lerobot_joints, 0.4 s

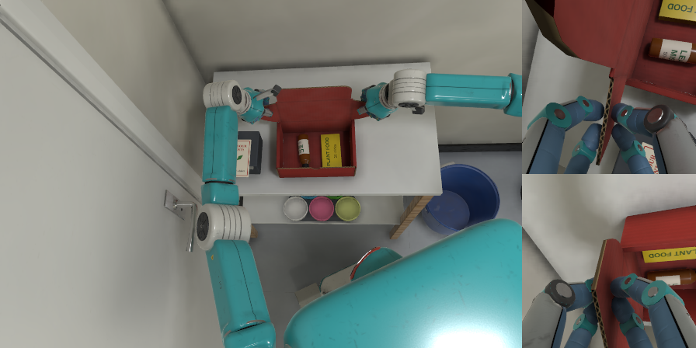R joints 55 50 -55 105 57 -75 -33, 519 -190 178, 39 17 -91, -12 98 13, 9, tips 0 -11 124, 11 0 124, 0 11 124, -12 0 124. L joints 70 10 -26 40 55 -80 60, 636 57 190, 15 -38 -91, -85 -53 8, 12, tips 0 11 124, 14 0 123, 0 -14 124, -13 0 124. Torso joints 530. Base. Camera 92 137 1228, 34 0 -94, -40 -90 -14
{"right_j1.pos": 54.5, "right_j2.pos": 49.5, "right_j3.pos": -54.7, "right_j4.pos": 105.4, "right_j5.pos": 56.8, "right_j6.pos": -75.0, "right_j7.pos": -33.0, "right_grip.pos": 7, "right_thumb_x.pos": 0.0, "right_thumb_y.pos": -11.4, "right_thumb_z.pos": 124.1, "right_index_x.pos": 11.0, "right_index_y.pos": 0.0, "right_index_z.pos": 123.7, "right_middle_x.pos": 0.0, "right_middle_y.pos": 11.4, "right_middle_z.pos": 124.4, "right_ring_x.pos": -11.7, "right_ring_y.pos": 0.0, "right_ring_z.pos": 123.6, "left_j1.pos": 69.6, "left_j2.pos": 9.8, "left_j3.pos": -26.3, "left_j4.pos": 39.8, "left_j5.pos": 54.7, "left_j6.pos": -80.4, "left_j7.pos": 59.6, "left_grip.pos": 9, "left_thumb_x.pos": 0.0, "left_thumb_y.pos": 11.3, "left_thumb_z.pos": 123.6, "left_index_x.pos": 14.5, "left_index_y.pos": 0.0, "left_index_z.pos": 123.4, "left_middle_x.pos": 0.0, "left_middle_y.pos": -13.8, "left_middle_z.pos": 124.5, "left_ring_x.pos": -12.6, "left_ring_y.pos": 0.0, "left_ring_z.pos": 123.8, "t1.pos": 530.0, "forward.pos": 0.0, "left.pos": 0.0, "turn_left.pos": 0.0}

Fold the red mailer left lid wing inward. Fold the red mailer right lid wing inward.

{"right_j1.pos": 51.8, "right_j2.pos": 47.3, "right_j3.pos": -51.8, "right_j4.pos": 108.0, "right_j5.pos": 53.7, "right_j6.pos": -78.3, "right_j7.pos": -14.4, "right_grip.pos": 0, "right_thumb_x.pos": 0.0, "right_thumb_y.pos": 1.0, "right_thumb_z.pos": 115.1, "right_index_x.pos": -3.7, "right_index_y.pos": 0.0, "right_index_z.pos": 113.1, "right_middle_x.pos": 0.0, "right_middle_y.pos": -7.0, "right_middle_z.pos": 111.2, "right_ring_x.pos": 3.1, "right_ring_y.pos": 0.0, "right_ring_z.pos": 114.0, "left_j1.pos": 65.0, "left_j2.pos": 10.6, "left_j3.pos": -24.3, "left_j4.pos": 49.0, "left_j5.pos": 52.0, "left_j6.pos": -84.0, "left_j7.pos": 80.4, "left_grip.pos": 0, "left_thumb_x.pos": 0.0, "left_thumb_y.pos": 1.2, "left_thumb_z.pos": 117.7, "left_index_x.pos": -0.3, "left_index_y.pos": 0.0, "left_index_z.pos": 115.6, "left_middle_x.pos": 0.0, "left_middle_y.pos": 4.3, "left_middle_z.pos": 114.2, "left_ring_x.pos": 3.4, "left_ring_y.pos": 0.0, "left_ring_z.pos": 114.8, "t1.pos": 530.0, "forward.pos": -0.1, "left.pos": 0.0, "turn_left.pos": 0.0}
